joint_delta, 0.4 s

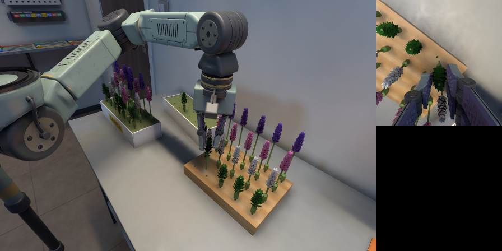R joints -35 111 74 118 64 94 53, 572 -190 163, 0 0 -100, -65 76 0, 20. Torso joints 613. Base. Camera 297 -447 461, 51 64 -56, 79 -61 2

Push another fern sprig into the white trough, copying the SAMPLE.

R413492447480482557584496
